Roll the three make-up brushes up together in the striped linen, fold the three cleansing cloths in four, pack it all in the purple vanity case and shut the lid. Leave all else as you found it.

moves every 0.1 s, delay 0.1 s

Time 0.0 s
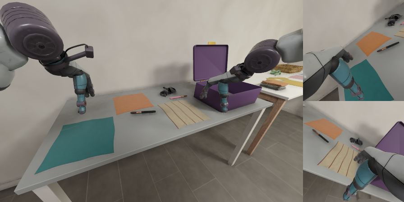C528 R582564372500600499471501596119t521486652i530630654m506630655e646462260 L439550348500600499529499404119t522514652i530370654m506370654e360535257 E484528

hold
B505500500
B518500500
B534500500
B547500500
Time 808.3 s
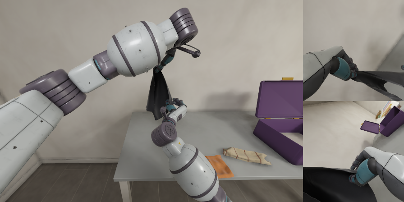C524 R533566399478491597598500522018t521539653i530577654m506577655e587638280 L513520405452581533484529406000t520450654i533437655m506438654e435527327 E500524

R500501491e503502496
R500502490e502503494
R500502490e502503494
R500502491e502503495
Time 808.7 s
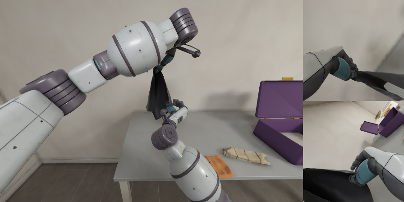C524 R533567395478491597598500522018t521539653i530577654m506577655e588639279 L513520405452581533484529406000t520450654i533437655m506438654e435527327 E500524

R500502492
R500502494
R500500495
R500500497
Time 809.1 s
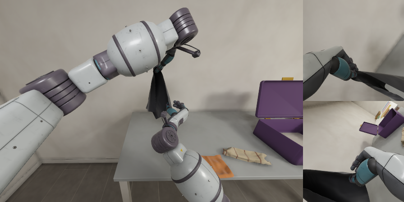C524 R533567392478491597598500522018t521539653i530577654m506577655e589640277 L513520405452581533484529406000t520450654i533437655m506438654e435527327 E500524

hold
hold
hold
hold
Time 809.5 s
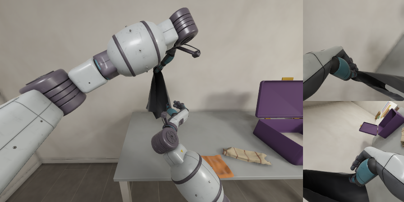C524 R533567392478491597598500522018t521539653i530577654m506577655e589641276 L513520405452581533484529406000t520450654i533437655m506438654e435527327 E500524

hold
hold
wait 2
R501500499499498500500
R502500498499496500500
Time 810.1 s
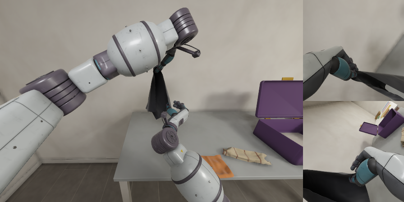C524 R533567392478491597597500522018t521539653i530577654m506577655e589641276 L513520405452581533484529406000t520450654i533437655m506438654e435527327 E500524

R504499497499494500500
R504500496499493500500
R504500495498492499500e522496493
R504500495498492499500e524494493
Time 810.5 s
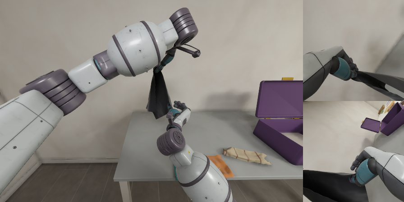C524 R534567390469493595595500531018t521539653i530577654m506577655e594640274 L513520405452581533484530406000t520450654i533437655m506438654e435527327 E500524

R504499496499492499500e523494493
R504499496499492500500e521495493
R504499496499493500500
R503499496499494500500
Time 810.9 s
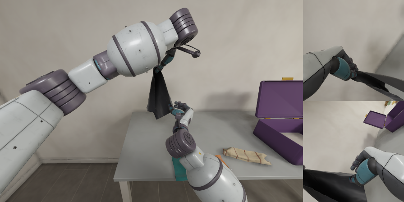C524 R535567388459495591591500542018t521539653i530577654m506577655e604638271 L513520405452581533484529406000t520450654i533437655m506438654e435527327 E500524

R502500497499495499500
R502500498499496499500
hold
hold
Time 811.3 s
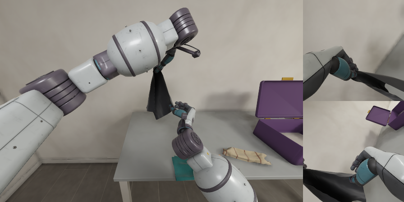C524 R536567387453497588588500547018t521539653i530577654m506577655e609637269 L513520405452581533484530406000t520450654i533437655m506438654e435527327 E500524

hold
hold
hold
hold
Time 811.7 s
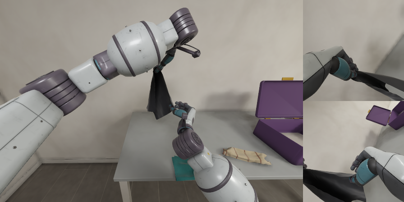C524 R536567387452497588588500548018t521539653i530577654m506577655e610636269 L513520405452581533484529406000t520450654i533437655m506438654e435527327 E500524

hold
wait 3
R499500500t500501500m500498500
R498500499t500505500i500496500m500495500
R498500499t500505500m500494500
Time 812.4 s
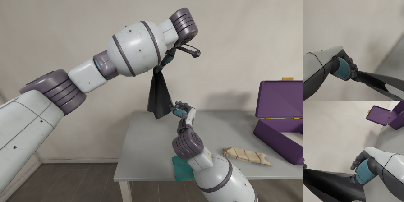C524 R536567387453497588588500548018t521539653i530577654m506577655e610637269 L513520405452581533484529406000t520450654i533437655m506438654e435527327 E500524

R498500499t500505500i500496500m500494500
R498500499t500505500i500496500m500494500
Rt500505500i500496500m500494500
Rt500505500i500495500m500494500
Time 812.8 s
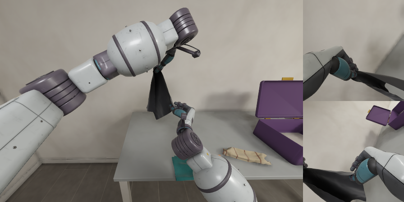C524 R535567387453497588588500547006t521545653i530572654m506570655e609637269 L513520405452581533484529406000t520450654i533437655m506438654e435527327 E500524

Rt500505500i500495500m500494500
Rt500505500i500495500m500495499
Rt500505500i500495500m500496499
Rt500507499i500493499
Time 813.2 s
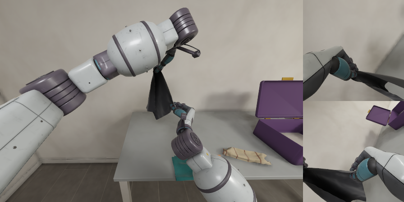C524 R535567387453497588588500548000t522549654i530568655m506563655e609637269 L513520405452581533484529406000t520450654i533437655m506438654e435527327 E500524

Rt500507497i500495498
Rt501518494i499488496m500493497
Rt503527489i499482492m501490495
Rt503530488i499480492m501490495
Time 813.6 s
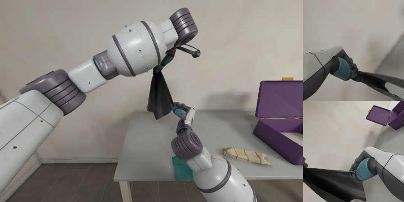C524 R535567387453497588588500548000t521550654i530566656m505561655e609637269 L513520405452581533484529406000t520450654i533437655m506438654e435527327 E500524

hold
Ri496483492
hold
hold
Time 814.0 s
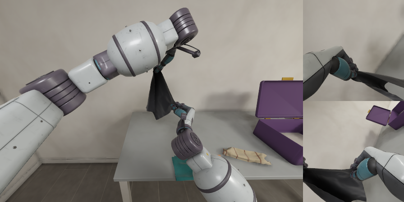C524 R535567387453497588588500548000t520552653i531564655m506561655e609637269 L513520405452581533484529406000t520450654i533437655m506438654e435527327 E500524

Ri500482492
hold
hold
hold
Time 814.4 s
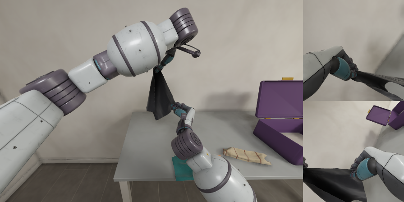C524 R535567387452497588588500548000t521552654i532564655m506561655e609637269 L513520405452581533484529406000t520450654i533437655m506438654e435527327 E500524

hold
hold
hold
hold
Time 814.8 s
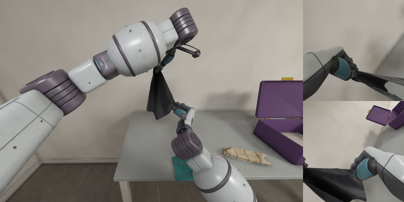C524 R535567387453497588588500548000t521552654i532564655m506561655e609637269 L513520405452581533484529406000t520450654i533437655m506438654e435527327 E500524

hold
hold
hold
hold
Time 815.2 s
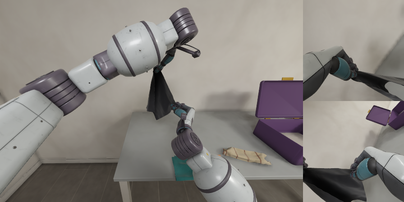C524 R535567387452497588588500548000t521552654i532564655m506561655e609637269 L513520405452581533484529406000t520450654i533437655m506438654e435527327 E500524

hold
hold
hold
hold
R500499498499498498500 L495501496499500498500
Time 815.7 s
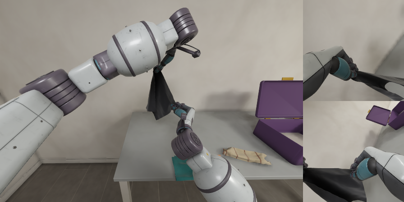C524 R535567387452497588588500548000t521552654i532564655m506561655e609637269 L513520405452581533484529406000t520450654i533437655m506438654e435527327 E500524

R501497495497495494500 L489502493499500495500
R502494492495493491500e531480502 L483504489498500492500
R503493490495492489500e536474502 L480505486497500491500
R503492490495491488500e537471502 L479505485497500490500
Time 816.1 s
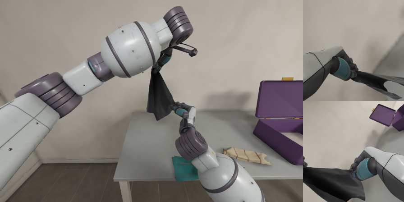C524 R535567385447504585585496553000t521552653i532564655m506561655e616633270 L510522402458585532486529405000t520450654i533437655m506438654e430530326 E500524

R502493490494491487500 L479507485496500490500
R501492491494491487500 L480507486496499490500
R501492491494491488500 L480508486496499490500
R500491491494491488500 L481508485496500491500e475516493
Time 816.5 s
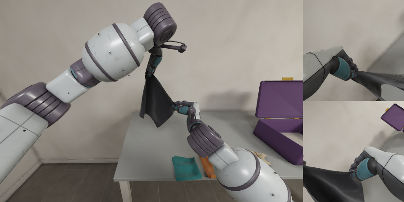C524 R536564380440520577576485563000t521553653i532564655m506561655e630621271 L502524396471591529490527404000t520450654i533437655m506438655e419537324 E500524

R500491491494491488500 L481509485496500491500e473507491
R499491491494490488500 L482508484496499490500e468502488
R498491491494490487500 L482508484496499490500e466499486
R497491491494491487500 L483509485497500490500e467500485
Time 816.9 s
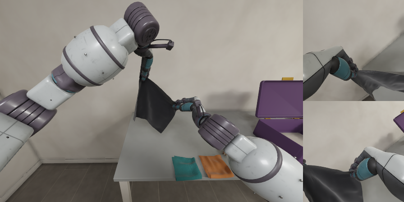C524 R536562376435537566564479574000t521553653i532564655m506561655e640608273 L494528389484596524494523403000t520450654i533437655m506438655e407541320 E500524

R497492492494491488500 L483509485497500490500e471506486
R496491493493491488500 L483510485497500492500
R496491494493491488500 L484511484497500494500
R495489494494491487500 L484512485498500495500
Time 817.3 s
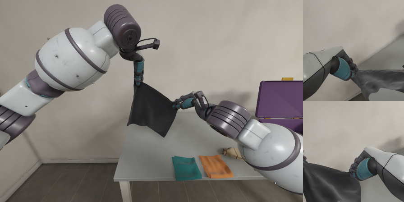C524 R534559372436554554549475583000t521553653i532564655m506561655e646595277 L488532382497598521498520402000t520450654i533437655m506438655e395544314 E500524

R494489494494491487500 L483513484498500496500
R493487495494491488500 L482514484498500496500
R493487496494491488500e498472517 L482515484498500496500
R492487496494491488500 L484516484498500496500
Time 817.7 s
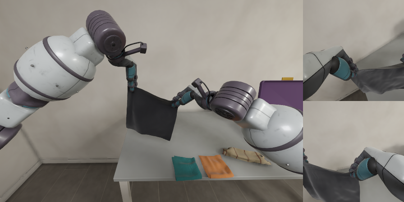C524 R532555369441569541533475591000t521553653i532564655m506561655e647584283 L481537375504598518499518402000t520450654i533437655m506438655e386550308 E500524

R491488495494491488500 L486516484498500496500
R491490494494491488500 L488515484498500495500
R491491493494491487500 L489514483498500495500
R492493491494491487500 L491513482498500496500e482509484
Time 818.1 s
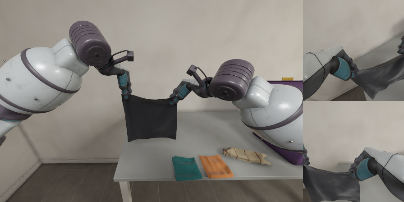C524 R529551366450582527517478596000t521553653i532564655m506561655e644574290 L475544368510598516500516401000t520450654i533437655m506438655e377557301 E500524

R492496489494491488500 L492512483498500496500
R494500487493492490500 L494510483497500497500
R496504485493494492500 L497509482495500497500
R498509482492497496500 L498511481493500498500
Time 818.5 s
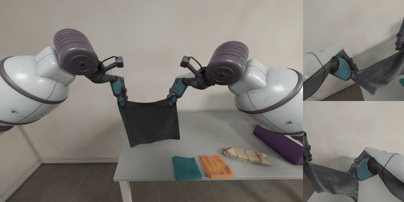C524 R526549361462591514501485599000t521554653i532564655m506562655e640566297 L472549360516598514501514401000t520450654i533437655m506438655e371561295 E500524

R498514480491499499500e501498499 L498515479492500500500
R497519478491500500500 L497519477491500500500
R497523476491500500500 L497522476491500500500
R497527474491500499500 L497527475491500500500
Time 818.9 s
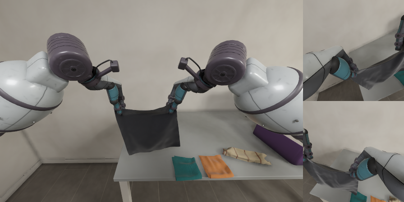C524 R525555352465594502498497600000t521554653i532565655m506562655e640565297 L471555351518598504501503400000t520450654i533437655m506438655e368563292 E500524

R497528473491499499500 L497528474491500500500e488500486
R497528474492499500500 L497528475491500500500e482492482
R498525477493500500500 L497524477492500500500e486495485
R498520482494500500500 L498520481494500500500
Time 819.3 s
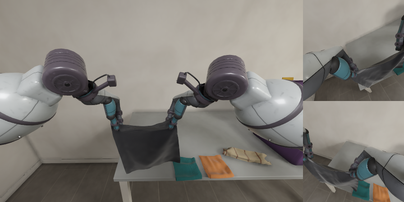C524 R524567340466593491498509600000t521554653i532565655m506562655e642570294 L470567339518598491502491400000t520450654i533437655m506438655e363564286 E500524

R499515487495500500500 L499515487496500500500
R500508493 L499508494
R500502498
L500500500499501500500
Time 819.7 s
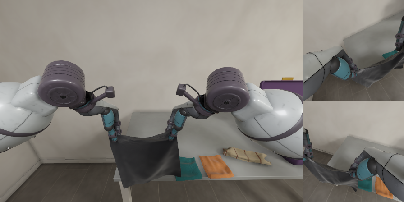C524 R524573334465593485498515599000t521554653i532565655m506562655e643573292 L470573333518597486502485401000t520450654i533437655m506438655e361565282 E500524

hold
L500500500
hold
hold
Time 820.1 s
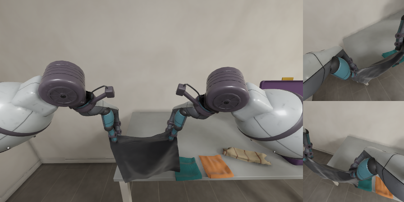C524 R524573334466593485498515599000t521554653i532565655m506562655e643573292 L470573333518597485501484401000t520450654i533437655m506438655e361565282 E500524

R500500500
hold
hold
hold
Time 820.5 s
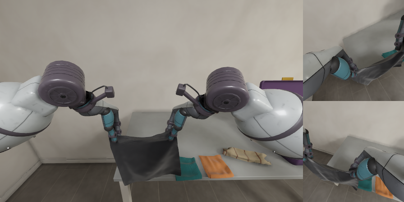C524 R524573334466593485498515599000t521554653i532565655m506562655e643573292 L470573333518597485501484401000t520450654i533437655m506438655e360565282 E500524

hold
hold
hold
hold
